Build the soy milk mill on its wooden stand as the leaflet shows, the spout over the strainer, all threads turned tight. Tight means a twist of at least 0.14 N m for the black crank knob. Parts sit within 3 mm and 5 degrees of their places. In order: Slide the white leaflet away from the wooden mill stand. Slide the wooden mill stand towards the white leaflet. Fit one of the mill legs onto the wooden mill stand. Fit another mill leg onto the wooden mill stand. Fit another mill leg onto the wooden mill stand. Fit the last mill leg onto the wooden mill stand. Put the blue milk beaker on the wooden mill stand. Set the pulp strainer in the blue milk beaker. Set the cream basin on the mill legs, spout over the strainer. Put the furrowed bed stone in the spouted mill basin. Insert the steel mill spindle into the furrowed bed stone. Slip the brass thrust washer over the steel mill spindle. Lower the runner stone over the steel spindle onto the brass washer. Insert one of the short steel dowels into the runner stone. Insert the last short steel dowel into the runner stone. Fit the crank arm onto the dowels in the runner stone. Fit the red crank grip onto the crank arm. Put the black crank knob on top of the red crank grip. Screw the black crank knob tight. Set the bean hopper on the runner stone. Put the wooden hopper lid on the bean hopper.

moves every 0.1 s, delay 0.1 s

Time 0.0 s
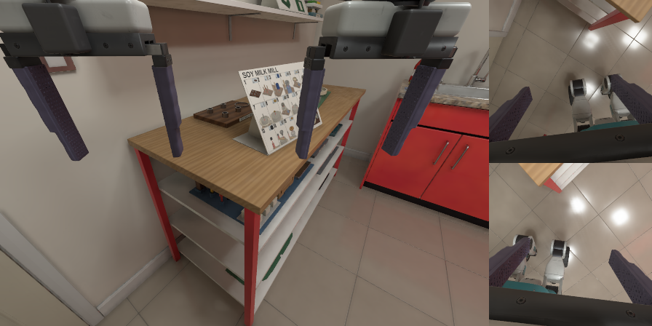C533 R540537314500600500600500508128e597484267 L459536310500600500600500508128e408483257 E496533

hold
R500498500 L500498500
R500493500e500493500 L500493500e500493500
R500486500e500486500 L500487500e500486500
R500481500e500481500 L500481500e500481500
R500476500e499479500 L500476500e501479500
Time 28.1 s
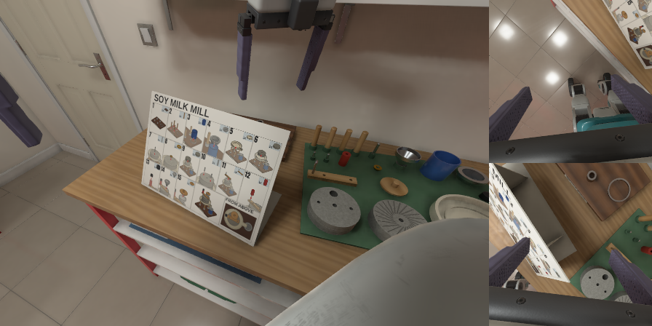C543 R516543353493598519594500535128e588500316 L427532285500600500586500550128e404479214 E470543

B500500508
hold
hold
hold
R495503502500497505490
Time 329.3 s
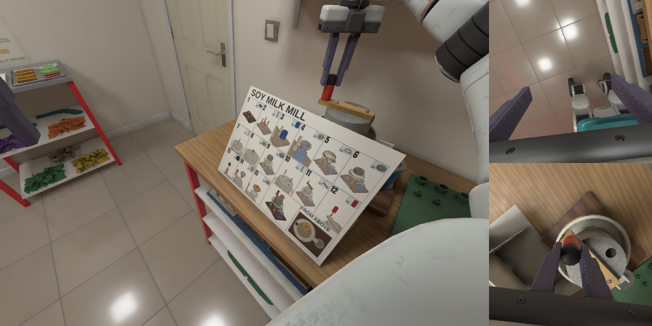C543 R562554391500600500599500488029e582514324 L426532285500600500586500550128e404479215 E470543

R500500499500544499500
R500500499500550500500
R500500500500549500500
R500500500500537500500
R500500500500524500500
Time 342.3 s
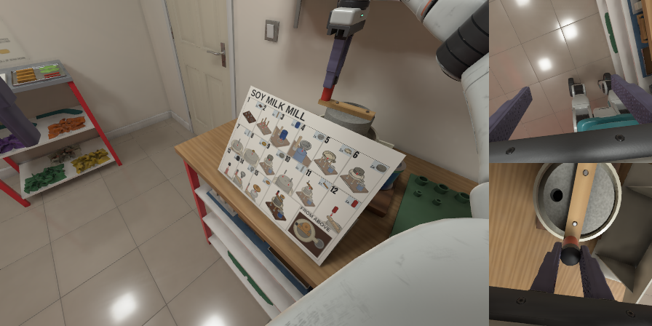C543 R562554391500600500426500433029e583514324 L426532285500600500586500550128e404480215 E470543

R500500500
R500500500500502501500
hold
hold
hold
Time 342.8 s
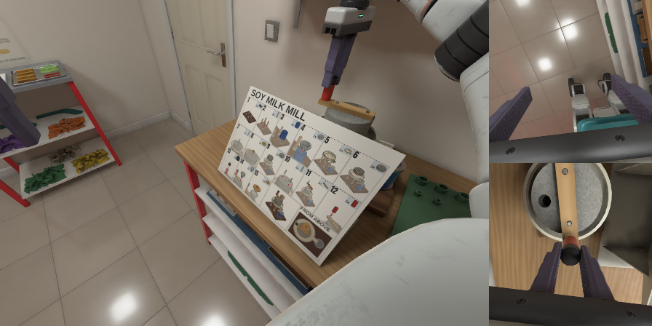C543 R562554391500600499419500441029e583514324 L426532285500600500586500550128e404480215 E470543

hold
R499501500501500500510
hold
R500500500
hold
hold
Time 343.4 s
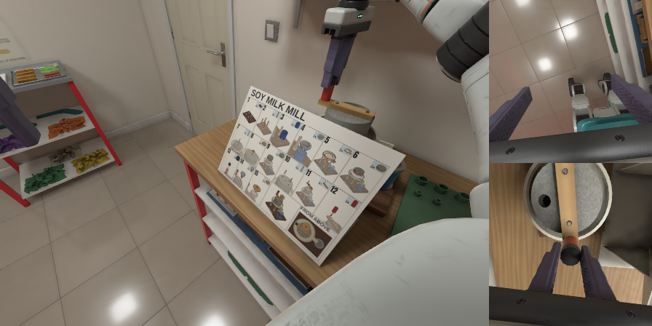C543 R562554391501600500419501441039e583514324 L426532285500600500586500550128e404480215 E470543

hold
R500500500500488500500
R500500500500468500500
R500500500500454500500e500498500
R500500500500449500500
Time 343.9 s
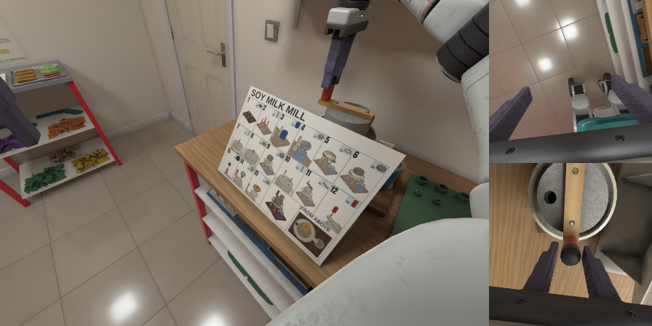C543 R562554391500600500442500419039e584514324 L426532285500600500586500550128e404480215 E470543

R500500500500448500500
R500501500499448500500
R500500500499449500500e498498499
R500500500500449500500
R500499500500449500500
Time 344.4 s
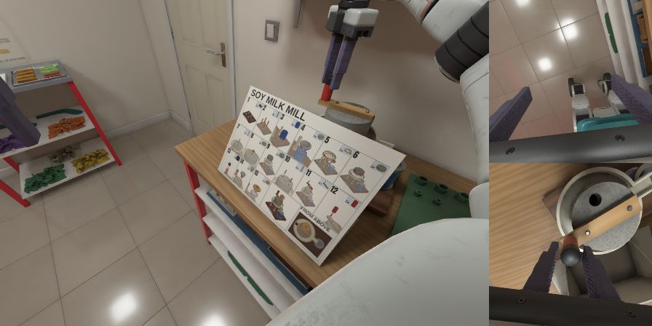C543 R562554391500600500534500406039e583514324 L426532285500600500586500550128e404479215 E470543

R500500500500449500500
R500500500500448500500
R500500500500448500500e500498499
R500500500500449500500
R500500500500449500500
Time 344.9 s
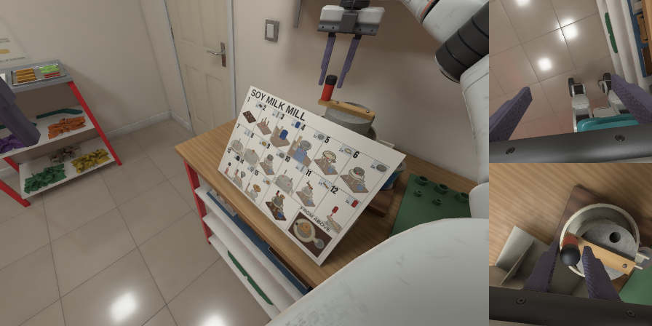C543 R562554391500600500597500476039e583514324 L426532285500600500586500550128e404479215 E470543

R500501500500449500500
R500500501500449500500
R500499500500449500500e500498499
R500500500500448500500
R500500500501460500500
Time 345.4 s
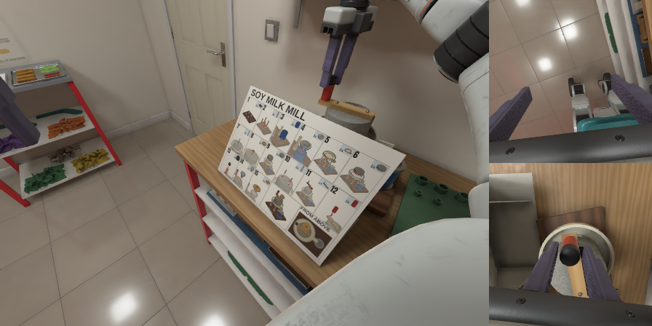C543 R562554391500600500575500566039e583514324 L426532285500600500586500550128e404479215 E470543

R500500500500481500500
hold
R500500500
R500500500501500500461
hold
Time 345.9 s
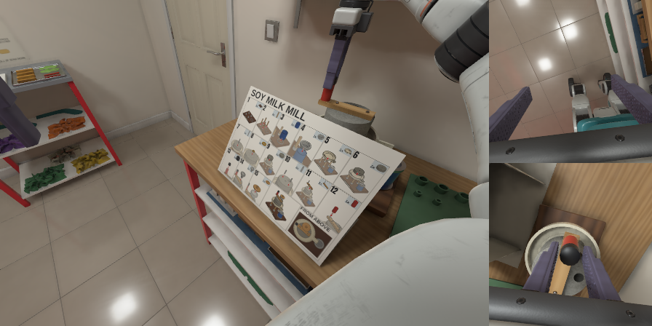C543 R562554391500600500555500584039e583515324 L426532285500600500586500550128e404480215 E470543

hold
hold
hold
hold
R500501500499512500500
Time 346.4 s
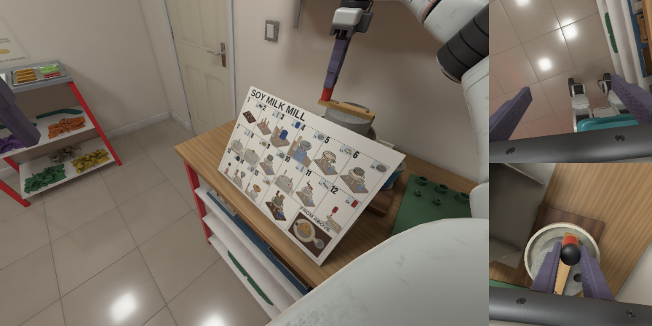C543 R562554391500600500555500584029e584515324 L426532285500600500586500550128e404480215 E470543

R500501500499532500500
R500500500500546499500e500498499
R500500500500551500500
R500500500500552500500
R500501500500552500500
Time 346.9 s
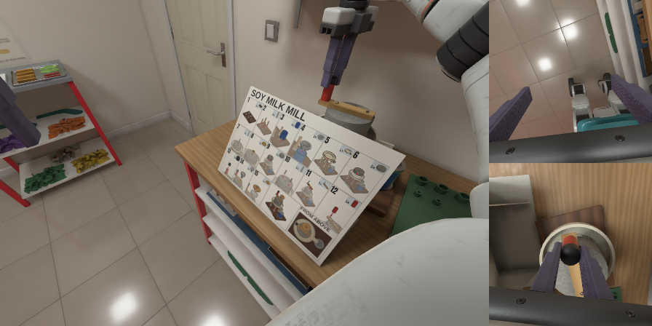C543 R562554391500600500596500528029e583515324 L426532285500600500586500550128e404480215 E470543

R500501500500551500500e500499499
R500501499500551501500
R500500500500552501500
R500501500500552501500
R500501500500551500500e501499499
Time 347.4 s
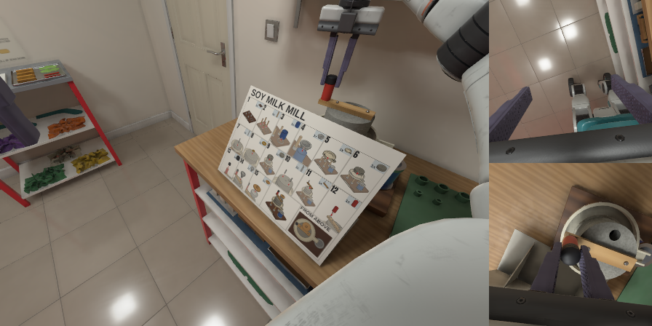C543 R562554391500600500577500437029e583514324 L426532285500600500586500550128e404479215 E470543

R500501500500551500500
R500501501501551501500
R500501500500551501500
R500501500500552501500e502499499
R500501501501552500500
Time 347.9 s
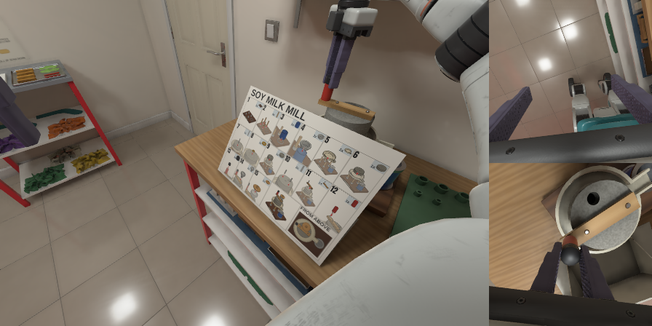C543 R562554391500600499492499400029e583514324 L426532285500600500586500550128e404479215 E470543

R500501500501551500500
R500501500500551500500
R501501501500540500500
R500500500500520500500
R500500500
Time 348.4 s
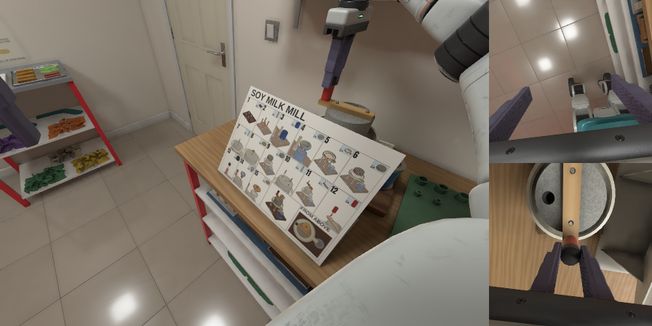C543 R562554391500600500420500439029e583515324 L426532285500600500586500550128e404480215 E470543

hold
hold
hold
R500500500500500500510
hold
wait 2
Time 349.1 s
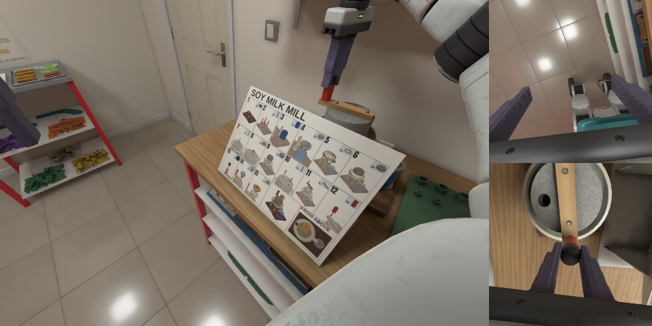C543 R562554391500600500419500441030e583515324 L426532285500600500586500550128e404480215 E470543

hold
hold
R500500500500488500500
R500500500500467500500e501497498
R500501500500453500500
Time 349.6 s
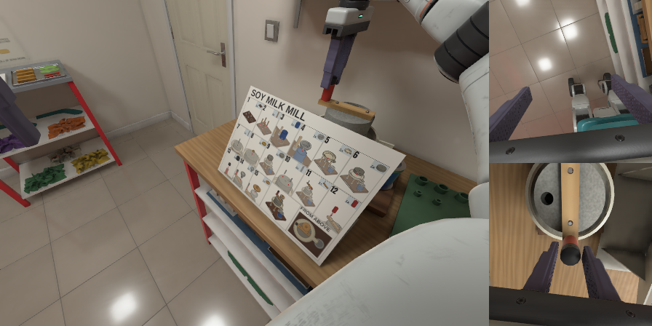C543 R562554391500600500428500430039e583515324 L426532285500600500586500550128e404480215 E470543

R500500500500450500500
R500500500500449500500
R500500500500448500500
R501500500500449500500e501498499
R500500500500449500500
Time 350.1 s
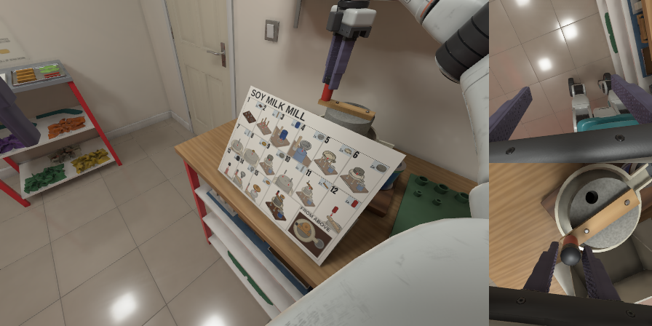C543 R562554391500600500516500401039e583515324 L426532285500600500586500550128e404480215 E470543

R500500500500449500500
R500501500499449500500
R500500500500448500500
R500500500500448500500e500498499
R501500500500449500500
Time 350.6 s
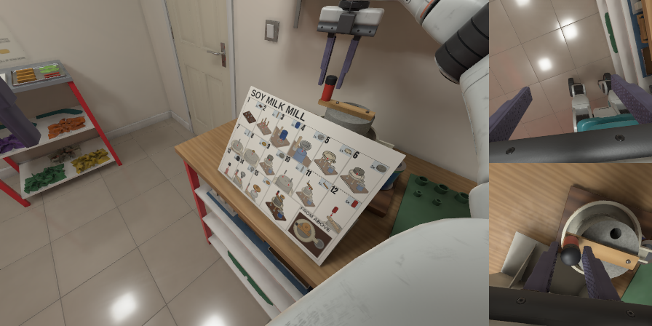C543 R562554391500600500594500467039e583514324 L426532285500600500586500550128e404480215 E470543

R500499500500449500500
R499500500500449500500
R500500500500449500500
R500500500500449500500e500498499
R500500500500448500500
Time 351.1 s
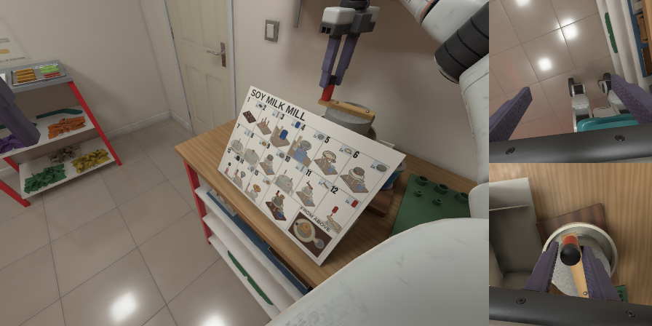C543 R562554391500600500581501558039e583514324 L426532285500600500586500550128e404479215 E470543

R500500500501460500500
R500500500500481500500
hold
R500500500
R500500500500500499461
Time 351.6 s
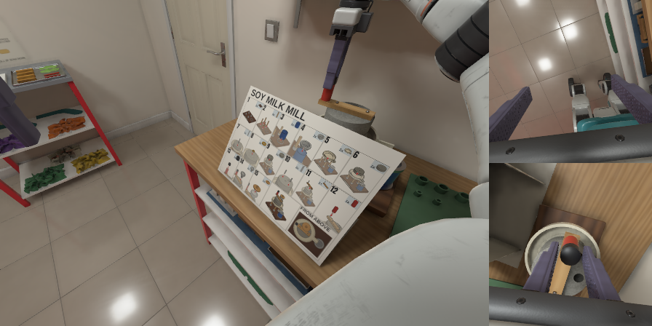C543 R562554391500600500555501584039e583514324 L426532285500600500586500550128e404479215 E470543

hold
hold
hold
hold
hold
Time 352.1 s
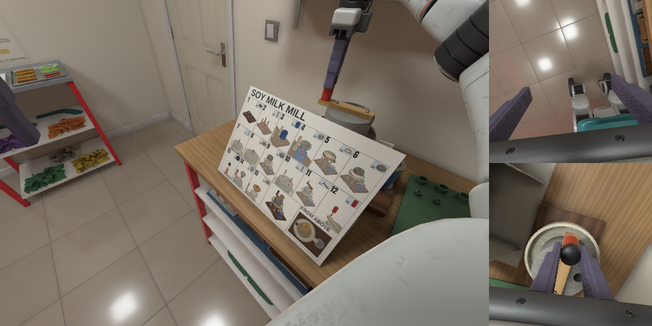C543 R562554391500600500555500584029e583514324 L426532285500600500586500550128e404479215 E470543

R500500500501512500500
R500500500501532500500
R500500500500545501500
R500501500500549501500e501497499
R500501500500550500500
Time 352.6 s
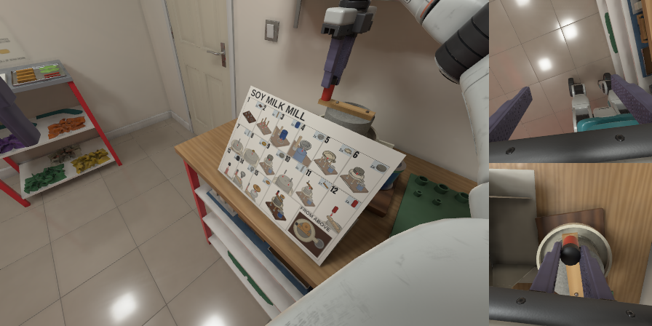C543 R562554391500600500592500539029e583514324 L426532285500600500586500550128e404479215 E470543

R500500500500551500500
R500500500500551500500
R500500500500551500500
R500500500500539500500
R500500500500519500500
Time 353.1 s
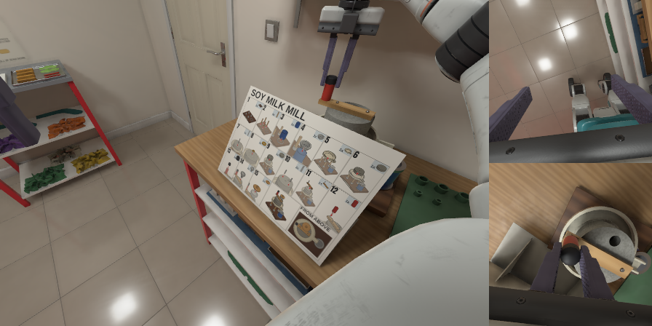C543 R562554391500600500590500457029e583514324 L426532285500600500586500550128e404479215 E470543

hold
hold
R500500499500505500500
R500500499500511500500
R500500500500514500500
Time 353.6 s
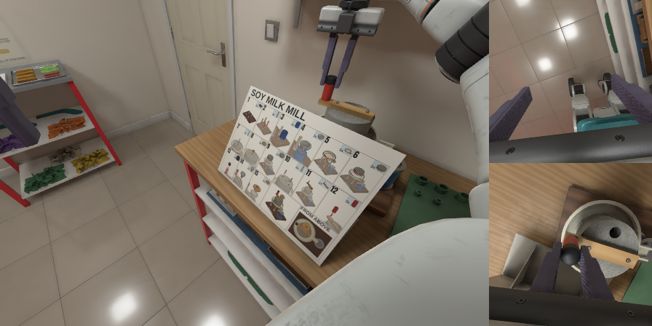C543 R562554391500600500583500444029e583515324 L426532285500600500586500550128e404479215 E470543

R500500500500514501500e501497499
R500500500500514501500
R500500500500514500500
R499501499499514500500
R499500499499514500500
